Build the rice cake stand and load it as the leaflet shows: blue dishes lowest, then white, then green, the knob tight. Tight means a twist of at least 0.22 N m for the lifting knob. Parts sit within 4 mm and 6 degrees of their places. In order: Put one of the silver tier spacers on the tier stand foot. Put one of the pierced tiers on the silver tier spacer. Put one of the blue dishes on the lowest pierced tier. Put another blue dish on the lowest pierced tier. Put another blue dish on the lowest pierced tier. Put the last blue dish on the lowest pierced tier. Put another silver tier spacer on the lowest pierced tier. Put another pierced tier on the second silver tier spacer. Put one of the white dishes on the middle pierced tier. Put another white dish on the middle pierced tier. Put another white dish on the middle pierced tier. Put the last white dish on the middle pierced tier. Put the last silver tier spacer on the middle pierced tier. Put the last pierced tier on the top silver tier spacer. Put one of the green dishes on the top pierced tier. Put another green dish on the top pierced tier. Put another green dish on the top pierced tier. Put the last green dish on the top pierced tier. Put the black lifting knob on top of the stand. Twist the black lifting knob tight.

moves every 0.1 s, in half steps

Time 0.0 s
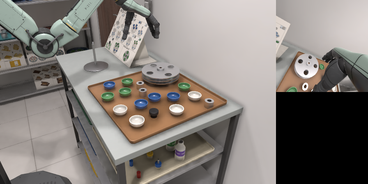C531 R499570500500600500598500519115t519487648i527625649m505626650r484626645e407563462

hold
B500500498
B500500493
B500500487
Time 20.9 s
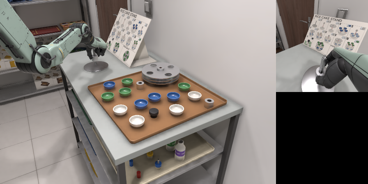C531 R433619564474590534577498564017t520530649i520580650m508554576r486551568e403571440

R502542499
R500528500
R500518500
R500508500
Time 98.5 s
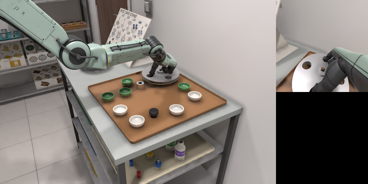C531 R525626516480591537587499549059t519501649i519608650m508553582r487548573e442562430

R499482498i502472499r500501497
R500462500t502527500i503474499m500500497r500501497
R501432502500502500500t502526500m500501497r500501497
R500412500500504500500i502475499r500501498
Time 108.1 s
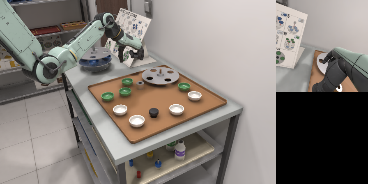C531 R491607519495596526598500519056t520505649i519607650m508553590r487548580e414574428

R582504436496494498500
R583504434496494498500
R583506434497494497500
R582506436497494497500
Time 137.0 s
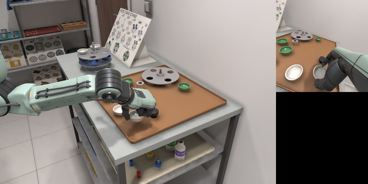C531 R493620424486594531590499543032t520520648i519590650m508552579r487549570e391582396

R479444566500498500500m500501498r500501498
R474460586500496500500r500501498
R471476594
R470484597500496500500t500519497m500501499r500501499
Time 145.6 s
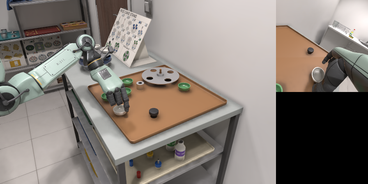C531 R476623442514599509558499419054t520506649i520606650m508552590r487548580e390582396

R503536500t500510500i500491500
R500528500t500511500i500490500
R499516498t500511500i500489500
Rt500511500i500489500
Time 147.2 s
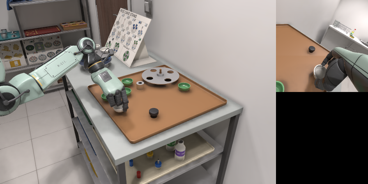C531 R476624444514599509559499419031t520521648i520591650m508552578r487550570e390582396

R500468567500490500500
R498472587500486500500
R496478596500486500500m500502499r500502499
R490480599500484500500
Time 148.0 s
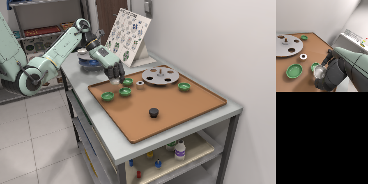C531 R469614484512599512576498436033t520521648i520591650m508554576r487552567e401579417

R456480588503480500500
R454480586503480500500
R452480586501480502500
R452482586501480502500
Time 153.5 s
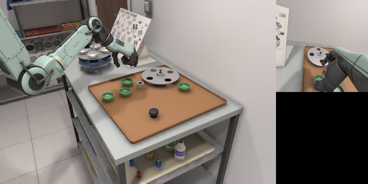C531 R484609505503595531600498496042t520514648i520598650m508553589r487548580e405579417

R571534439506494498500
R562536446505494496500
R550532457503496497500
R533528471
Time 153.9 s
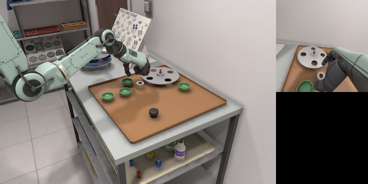C531 R497616494502594534600498500041t520515648i520598650m508553589r487548580e405580411

R519522485502500499500
R508514494
hold
R500500500
R500500500
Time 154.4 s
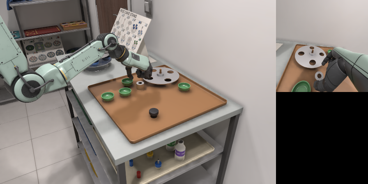C531 R498618493503594534600497500041t520515648i520598650m508553589r487548580e405580410

hold
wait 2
R500520500t500502500i500497500
R499540498t500506500i500494500
R499544498t500509500i500491500
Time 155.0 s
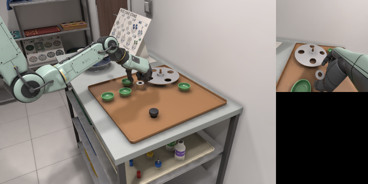C531 R498623493503594534600497500038t520516648i520595650m508553589r487548580e405580410

R499534498t500511500i500490500
R499520498t500510500i500489500
Rt500509500i501490500
Rt500507500i500495500
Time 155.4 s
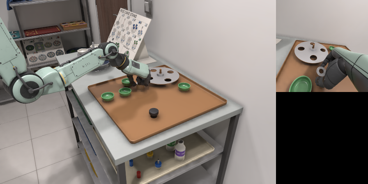C531 R498628493503594534600497500020t520528649i520583650m508553589r487548580e404580409

Rt500502500i500496500
hold
Rt501506498i501491498m500500497r500500497
Rt501511497i502486496m500500496r500500496
Rt501512497
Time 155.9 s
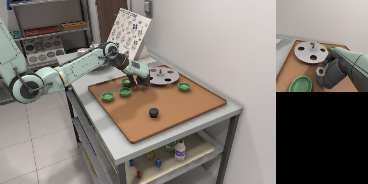C531 R498628493503594534600497500017t519530648i520580650m508553587r487548577e404580409

Rt501514497i502487497m500500496r500500496
Rm500500496
R500496500m500500496r500500497
R500482500502498499500m500500496r500501497
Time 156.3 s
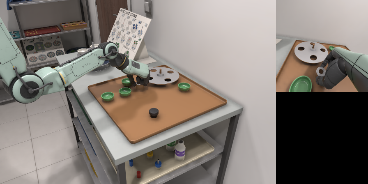C531 R498627493503594534600497500017t519530648i521579650m508553582r487548573e404580409

R500462503502496499500
R494438508500490500500t502514497m500500496r500501497
R484418518500486500500
R469418535498482501500m500501497r500501497
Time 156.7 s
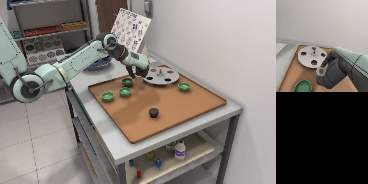C531 R496615495501594535600496507017t519530648i521580650m508553578r487550570e405580410

R457426551498478501500
R445442563500476500500
R438458569500476500500r500502499
R436468573500476500500
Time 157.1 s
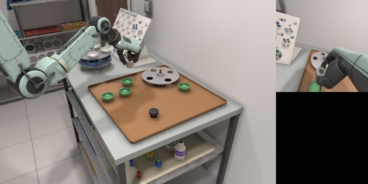C531 R485602507496594534597496523017t519530648i520580650m508554576r487551568e406579415

R433472576500474500500
R433476576501472502500
R434476574501472502500
R434478574501472502500
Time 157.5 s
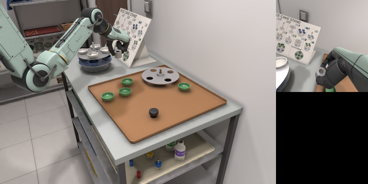C531 R470596524489594532591496542017t519530648i520580650m508554576r487552567e407577422

R433476576501472502500
R434476574500474500500
R434474574500476500500
R434474574501476502500
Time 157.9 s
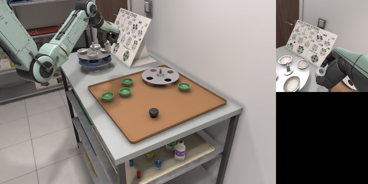C531 R455591540483594529580496559017t519530648i520580650m508554576r487552567e408574431

R434476574501476502500
R433478573501478502500
R435482572501480502500
R446488560500484500500
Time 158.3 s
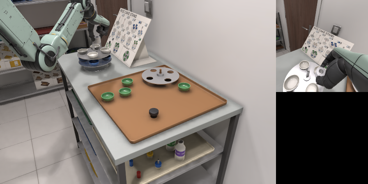C531 R440587556478594526569497572017t519530648i520580650m508554576r487552567e408569443

R457494548500488500500t503513497
R473502533503492500500
R486508517503496500500
R494506505
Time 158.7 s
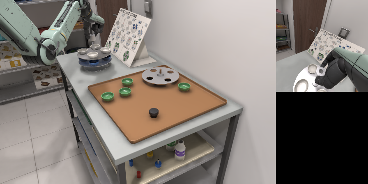C531 R433587564477594524564496577017t520530648i520580650m508554576r487552567e407567448

hold
hold
hold
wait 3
R501502502
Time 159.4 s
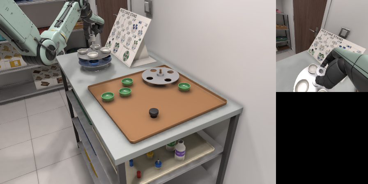C531 R433587564477594525564496577017t520530648i520580650m508554576r487552567e406567447

R501506502498500501500
R503510500
R503510500
R503510500
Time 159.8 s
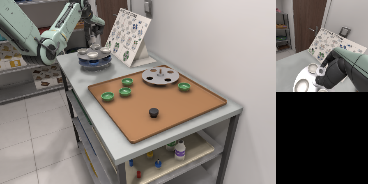C531 R433589565476594524564497577017t520530648i520580650m508554576r487552567e407567447

R500510500
R499512498
R500512500
R500510500
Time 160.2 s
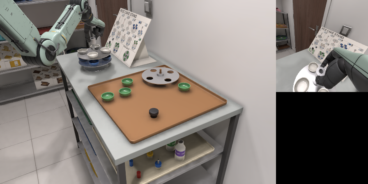C531 R433592565476594524564497577017t520530648i520580650m508554576r487552567e406567447

R500510500
R500510500
R500506500
hold
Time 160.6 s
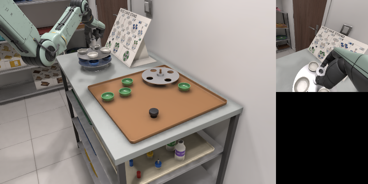C531 R433594565476594524564497577017t520530648i520580650m508554576r487552567e406567446

hold
R500514497
R500528497
R499534498
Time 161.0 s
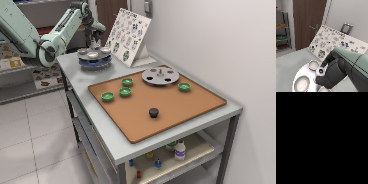C531 R433597564476594524564497577017t520530648i520580650m508554576r487552567e406568445

R500532500
R500526500
R500516500
hold
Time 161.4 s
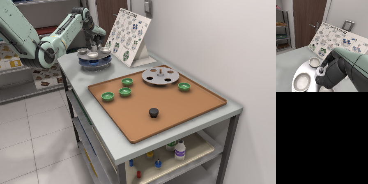C531 R433603565476594524564497577017t520530648i520580650m508554576r487552567e406568444

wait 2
R500502500t501510498i501490498
Rt500503499i500497499
Rt500499500i500501500
R502500499
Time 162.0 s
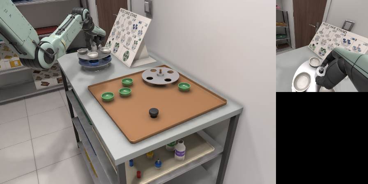C531 R433603564476594524564497577020t520529648i520581650m508554576r487552567e406569444

Rt500499500i500501500
R500500500t500499500
Rt500497500i500503500
Rt500493500i500508500m500499504r500498503
Rt500499500i500502500m500499507r500497507
R500488500t499497500i499503500m500500507r500497508
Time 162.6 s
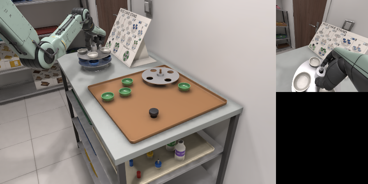C531 R433603564476594524564497577027t520524648i520587650m508553580r487550570e406569444

R502472499t499496500i499504500m499500507r500498508
R522470489t500492500i500509500m499500506r500499505
R549482475500504500500t500489500i500511500m500500503r500500504
R572496462498506501500t500488500i500511500m500500503
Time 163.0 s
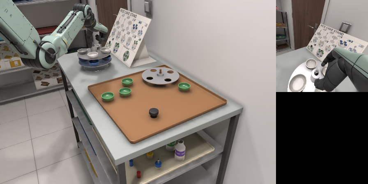C531 R438598562477594524565497576037t520517648i520594650m508553587r487548579e408569444

R584506454498508501500t500488500i500511500
R590512452500510500500t500489500i500511500
R590516452499510498500t500489500i500511500m500500501
R590516452497510500500t500489500i500511500
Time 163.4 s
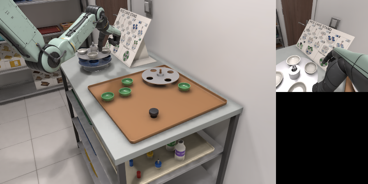C531 R457600552478594525570497571058t520503648i519609650m508553589r487549580e413570439

R590516452497510500500t500488500i500511500
R591516454497510500500i500508499
R591516454499512498500
R590516452499512498500
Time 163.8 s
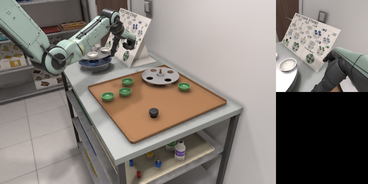C531 R478604541480594526576498565074t519491648i519617651m508553589r487549580e420569436

R587516452497512500500
R590514452497512500500
R591516454499512498500
R588516453499512498500
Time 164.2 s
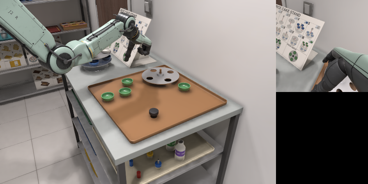C531 R495607532481595526580500560074t519491648i520615651m508553589r487549580e427567434

R588518453499510498500
R588520453499510498500
R584526454499510498500
R570532463499508498500
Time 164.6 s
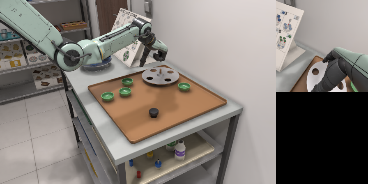C531 R517612521484595527585500552074t519491648i520615651m508553589r487549580e436564432

R554540471499506498500
R533536483499504498500
R512528493499504498500
R502516499
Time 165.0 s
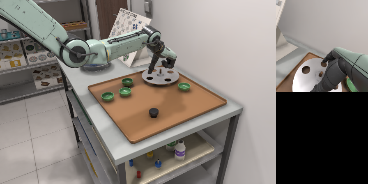C531 R526620516484595526587500550074t519491648i520615651m508553589r487549580e441561432

hold
hold
hold
hold
hold
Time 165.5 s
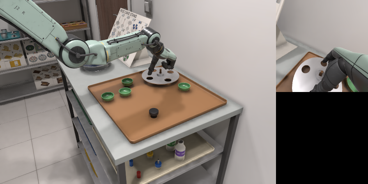C531 R526621516485595526587500549074t519491648i520615651m508553589r487549580e440561432

hold
hold
R499518498
R497536497
R499540498
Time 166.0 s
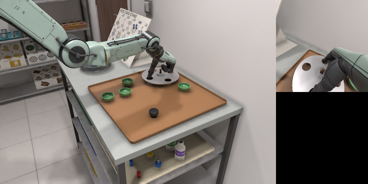C531 R525626516485595526587500549074t519491648i520615651m508553589r487549580e441561432

R500532500
R500518500
R499506498
Ri500506498
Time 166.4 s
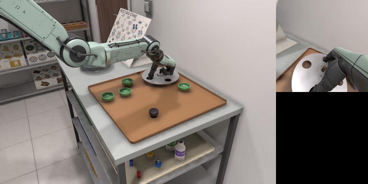C531 R525629516485595526587500549074t519491648i520616651m508553589r487549580e441561432

Ri500507498
Rt500502500i500507498
Rt500506500i500505498
Rt500509500i500503499
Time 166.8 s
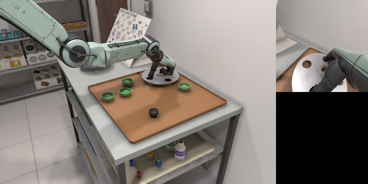C531 R525629516485595526587500549071t520495649i520618650m508553589r487549580e441561432

Rt500510500
Rt500505501i500496501m500500499r500500499
Rt500515501i500484502m500500497r500500497
Rt501527500i501471502m500500496r500500496
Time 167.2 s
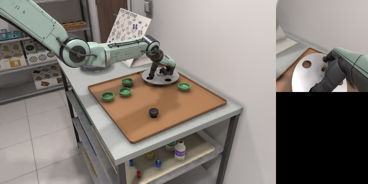C531 R525629516485595526587500549063t519500649i520613652m508553588r487549578e441561432

Rt501533499i501470501m500500496
Rt502535499m500500496r500500497
Ri501475500m500500496r500500497
Rm500500496r500500497
